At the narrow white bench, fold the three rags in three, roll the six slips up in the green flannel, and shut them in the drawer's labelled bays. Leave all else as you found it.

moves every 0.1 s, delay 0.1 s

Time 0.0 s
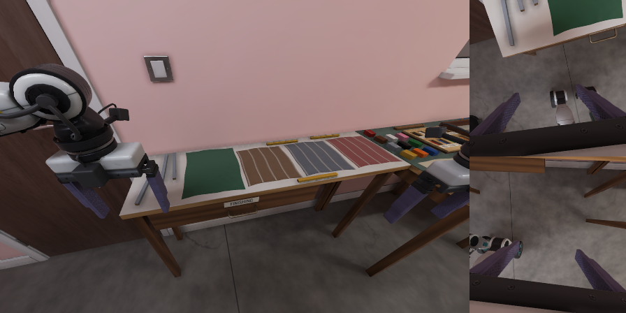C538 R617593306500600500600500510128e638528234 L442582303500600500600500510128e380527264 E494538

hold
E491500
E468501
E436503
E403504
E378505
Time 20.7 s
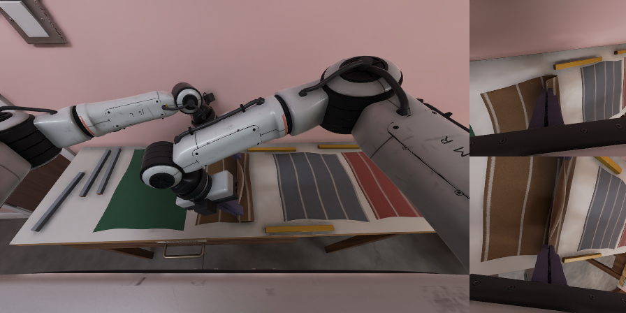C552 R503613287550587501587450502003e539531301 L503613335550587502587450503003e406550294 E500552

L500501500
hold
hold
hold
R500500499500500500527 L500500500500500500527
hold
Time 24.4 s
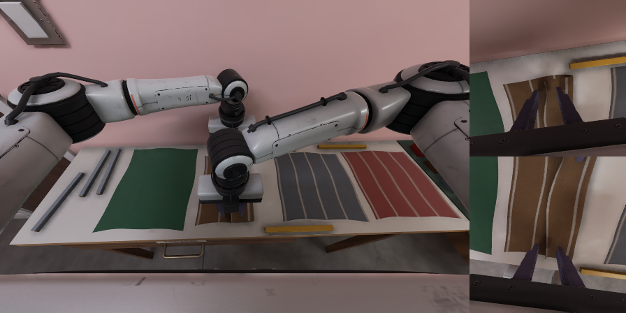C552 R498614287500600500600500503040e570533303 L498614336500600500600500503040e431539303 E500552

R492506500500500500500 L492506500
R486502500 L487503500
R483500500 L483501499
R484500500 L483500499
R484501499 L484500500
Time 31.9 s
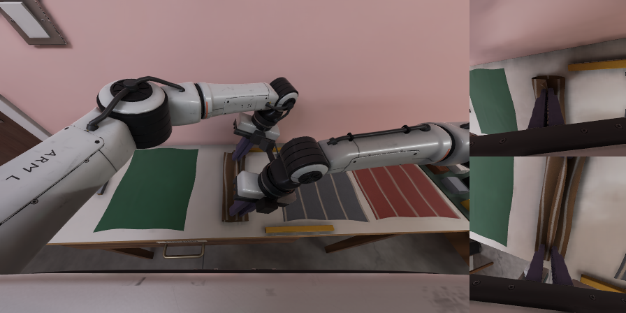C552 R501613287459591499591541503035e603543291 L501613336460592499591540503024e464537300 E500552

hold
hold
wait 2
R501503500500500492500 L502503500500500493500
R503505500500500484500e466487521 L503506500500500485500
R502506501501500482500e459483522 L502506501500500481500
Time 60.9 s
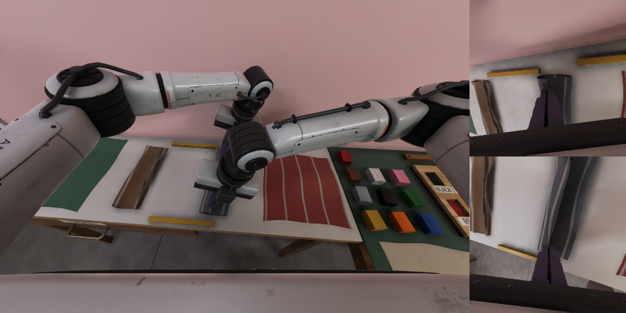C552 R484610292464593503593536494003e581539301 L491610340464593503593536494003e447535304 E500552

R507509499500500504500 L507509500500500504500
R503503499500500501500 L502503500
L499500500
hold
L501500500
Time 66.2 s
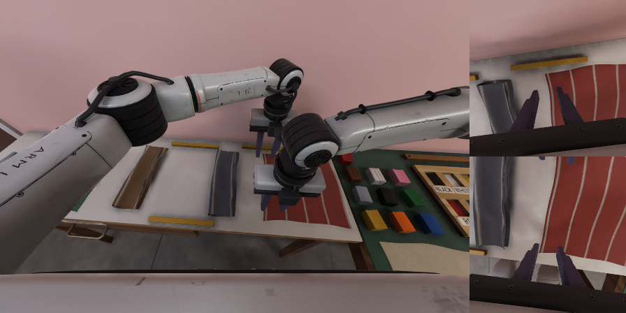C552 R527608289500600500600500493041e601529292 L527608336500600500600500493041e461537301 E500552

B500500497
R499500500 L499500500500499500500 B500500495
R498500500500499500500 L498500500 B500500494
R497500500 L496500500 B501500493
R497500501500499500500 L495500501500499500500 B501500491
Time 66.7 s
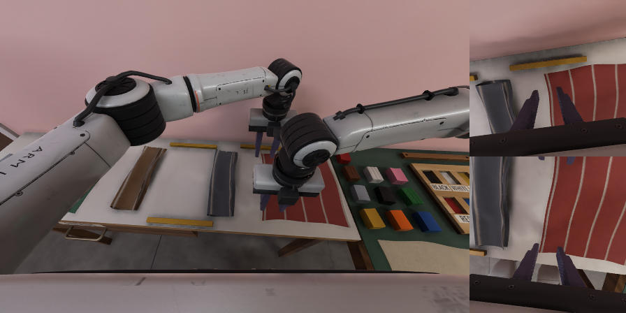C552 R526608289500600500600500494041e600529293 L526608336500600500600500494041e459537302 E500552

R497500501500499500500 L494500501500498500500 B500500490
R496500501500498500500 L493500501500498500500 B500500489
R494500501500498500500 L491500501500498500500 B500500488
R494500501500498500500 L491500501500498500500 B501500487
R494500501500497500500 L490500501500498500500 B501500485
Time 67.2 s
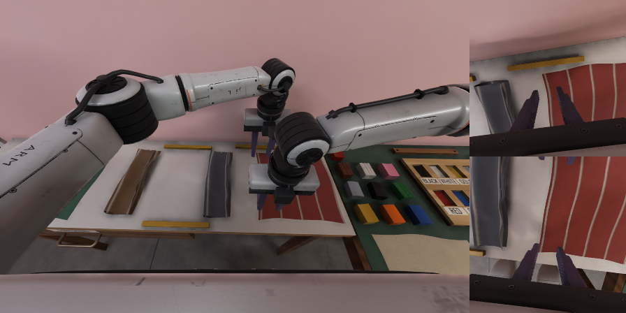C552 R523608290500600500600500497041e598529294 L522608336500600500600500497041e455537303 E500552

R493500502500497500500 L489500501500498500500 B501500484
R492500502500497500500 L488500502500497500500 B500500483
R491500501500497500500 L486500501500497500500 B500500483
R491500501500497500500 L485500501500496500500 B501500482
R491500502500497500500 L485500501500496500500 B501500481
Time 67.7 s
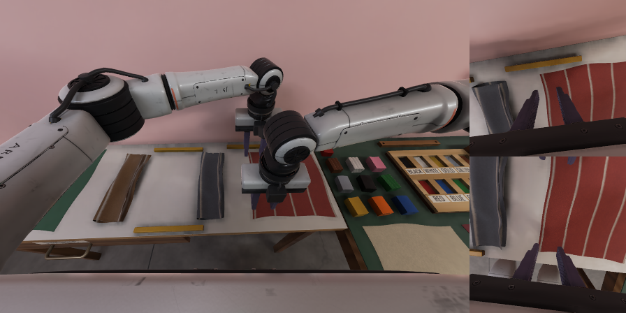C552 R519608291500600500600500503041e593529296 L515608337500600500600500502041e448537304 E500552

R491500502500496500500 L485500501500497500500 B501500480
R490500501500496500500e491496504 L484500500500496500500 B501500479
R489500501500496500500 L483500500499496500500 B501500478
R489500501500496500500 L482500500499496500500 B501500478
R488500501500496501500 L482500500500496501500 B501500477
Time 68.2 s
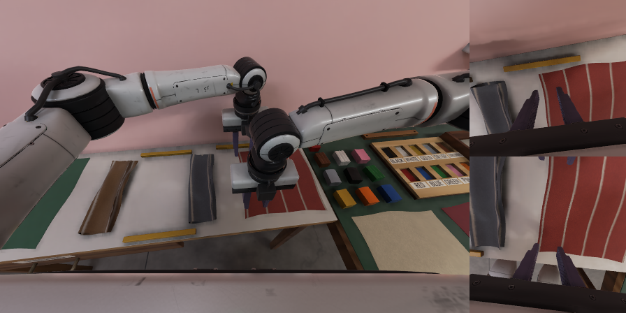C552 R514608291501600500599499510041e587528298 L506607337500600500600500510041e439537304 E500552

R488500501500496501500 L481500500500496501500 B501500477
R488500501500496500500 L480500499500495500500 B501500476
R487500500500495500500 L480500498500495500500 B501500476
R487500500500495500500 L480500498500496500500 B500500476
R487500500500495500500 L479500498499495500500 B500500476
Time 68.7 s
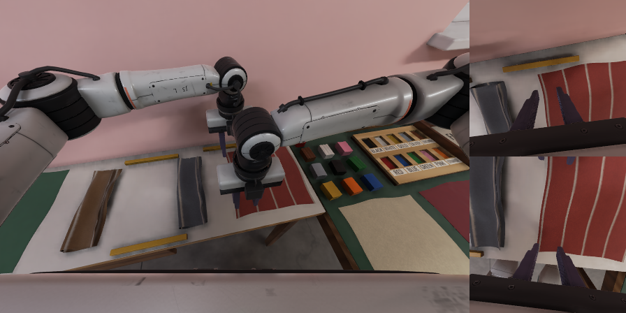C552 R507608292500600500598500519041e581529300 L496607337500600501598500518041e428537303 E500552

R487500499500495500500 L479500498499495500500 B501500476
R487500500500495500500 L480500497500495500500 B501500476
R487500500500495500500 L480500497500495500500 B501500476
R487500498500496500500 L479500496500495500500 B501500475
R487500499500496501500 L479500496500496500500 B501500476
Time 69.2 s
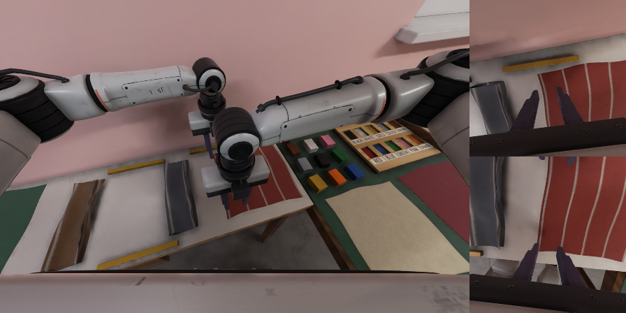C552 R499608292500600500596500528041e573529302 L484607335500600500596500528041e417536301 E500552

R487500499500495501500 L480500496500496500500 B501500476
R487500498500495500500 L480500496499495501500 B501500477
R487500498500495500500 L480500495499495501500 B501500477
R487500498500495500500 L480500495500495500500 B501500478
R488500498500495500500 L481500494500495500500 B501500478
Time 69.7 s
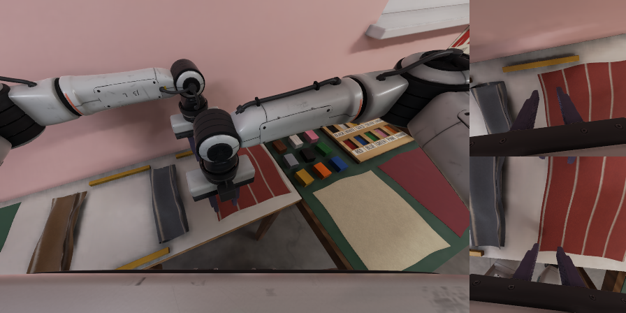C552 R492608291500600500593500537041e566530303 L473607333500600500593500536041e407536297 E500552

R488500498501496500500 L482500494500496500500 B501500479
R489500497501496500500 L482500494500496500500 B501500480
R489500497500496500500 L483500494500496500500 B501500480
R489500498500496500500 L484500494499496500500 B500500481
R490500498500496500500 L484500495499496500500 B500500482
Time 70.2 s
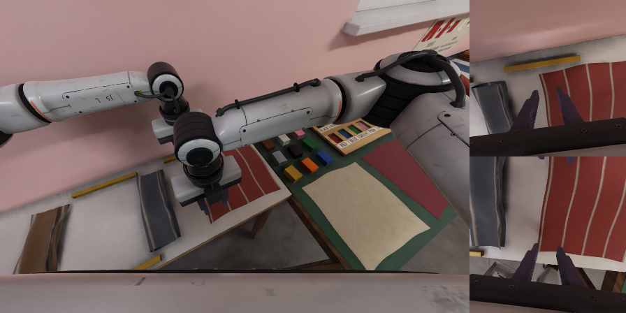C552 R486608289500600500590500543041e559530304 L464607330500600501590500543041e399536292 E500552

R490500497500496501500e489497499 L484500494500496500500 B501500483
R490500497500496501500 L486500494500496500500 B501500484
R491500497500497500500 L487501494500497500500 B501500485
R492500497500497500500 L487500494500497500500 B500500486
R493500497500497500500 L488500495500497500500 B500500488
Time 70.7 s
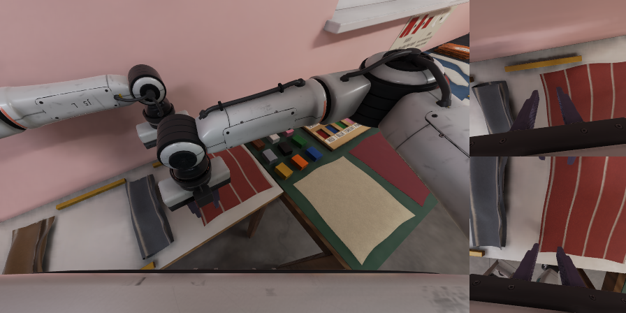C552 R480608288500600500587500550041e553530303 L455608326500600500587500550041e391536286 E500552

R493500497500497500500 L489500495500497501500 B500500489
R493500498500497500500 L490500496500497501500 B501500490
R494500498 L491500496500498500500 B501500491
R495500498500498500500 L492500496500498500500 B500500492
R496500498500498500500 L493500496500498500500 B500500493
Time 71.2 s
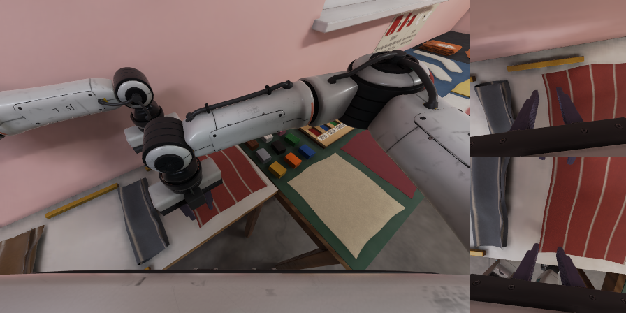C552 R477608286500600500584500554041e550530303 L450607324500600500584500554041e387536283 E500552

R496499498 L494500497 B500500495
R496500499500499500500 L495500498499499500500 B500500496
R497500499 L496500498
R498500499500499500500 L497500498500499500500
L498500498
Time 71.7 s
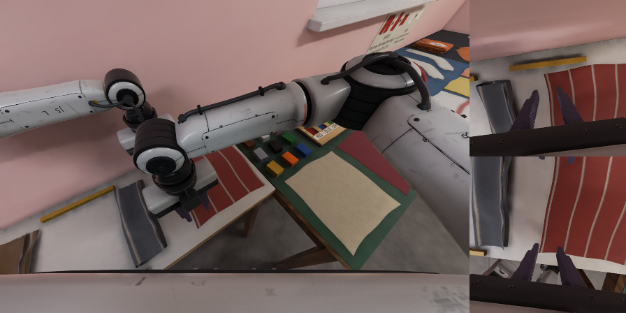C552 R475608286500600500583500557041e547530303 L446607322500600500583500556041e384536280 E500552

R499500500 L498500499
R499500500 L498500500500499500500
hold
L500500500
hold
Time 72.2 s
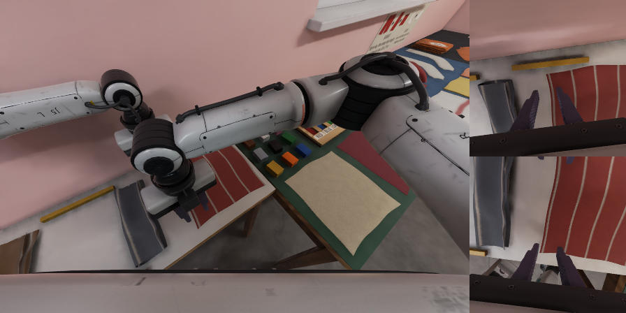C552 R474608285500600500582500557041e547530302 L446607322500600500582500558041e384536280 E500552

hold
R500513501 L507513508
R500524502 L512524515500501500500
R500520502 L509520511
R499510500 L503510504
R500505499 L500505500
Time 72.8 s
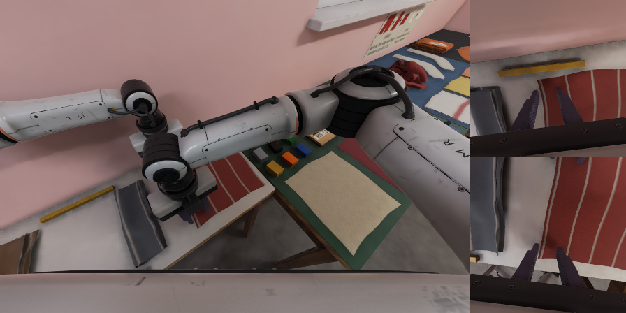C552 R474615286500600500582500557041e546535302 L449615326500600500582500557041e388540284 E500552

R500505500 L499505500
R500506501 L500506500
R500505500 L500505500
R500503500 L500503500
hold
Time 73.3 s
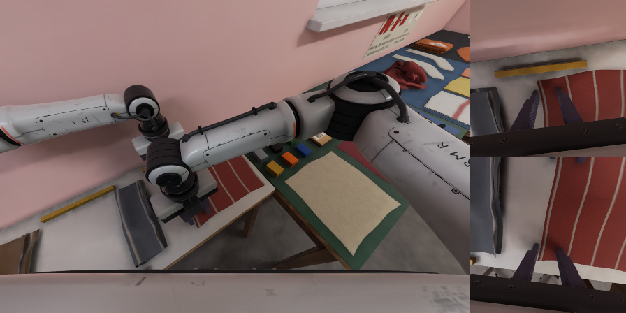C552 R474617286500600500582500557041e546536303 L449617326500600500582500557041e388541284 E500552

hold
R500502500499500500496 L500502500500500500496
hold
R500502500500500501496 L500502499499500500496
L499502499499500500496
R500502499500500500496
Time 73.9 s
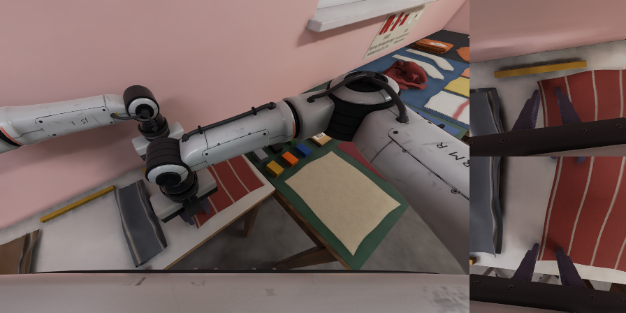C552 R474617286500600500582500557037e546536303 L449617326500600500582500557033e388541283 E500552

L499502499499500500496
R500502500499500500496
R500502500 L499502499500500501496
R500502500500500501496
L499502499499500500496
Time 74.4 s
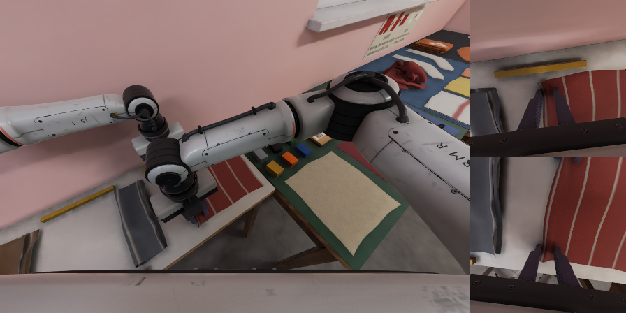C552 R474617286501600500582499557026e546536303 L449617326500600501582499557025e388541283 E500552

R500502500500500500496
L499502499499499500496
R499502499500500501496
L499502500500500501496
R500502500499500500496
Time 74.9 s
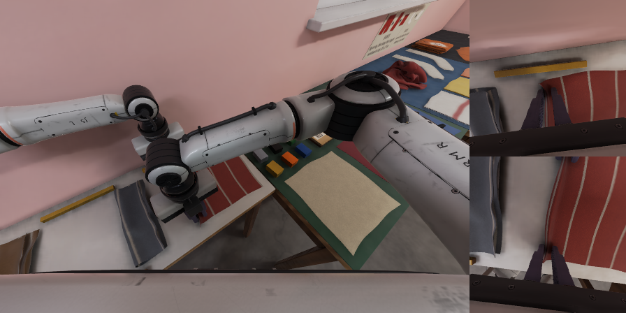C552 R474617286500600501582500557018e546536303 L449617326501600500582499557014e388541283 E500552

L499502499499500500496
R500502500500500500496 L499502499499500500500
L499502499500500500497
R500502499500500500497
L500502500499500500497
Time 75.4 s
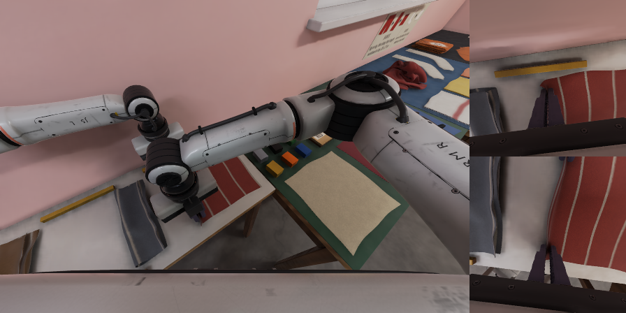C552 R474617286500600500582500557005e546536303 L449617326500600501582499557004e387541283 E500552

R500502500500500500497
hold
L500502500500500500505
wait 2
R500502500500500501505
hold
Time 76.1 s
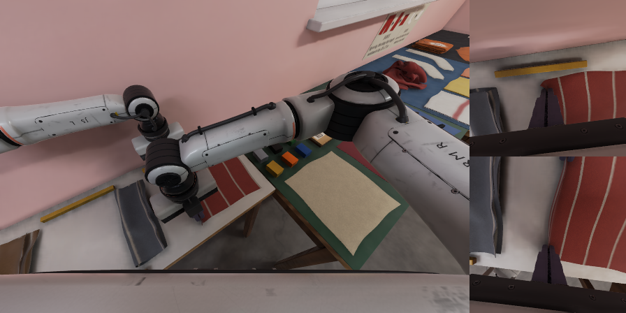C552 R474617286500600500582499557003e546536303 L449617326500600500582500557003e388541283 E500552

hold
hold
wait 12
R502493501497500503500 L501493501498500503500
R504485502495500506500 L503484502496500506500
R507481505495500507500 L507480504495500507500
